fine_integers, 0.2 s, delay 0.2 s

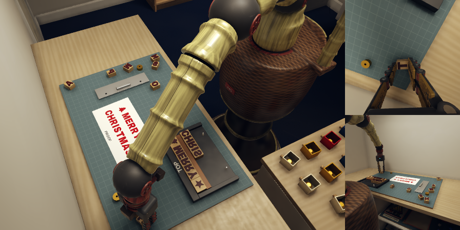R 762 299 44, 0 -1 -100, -37 93 -1, 33. Base. Camera 821 562 887, -31 -51 -80, -86 52 0
76193,29920,4356,-5980,30839,-81,3335,0,0,0

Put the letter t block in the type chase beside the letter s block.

76285,29944,6076,-5984,30842,-80,2861,8,6,0
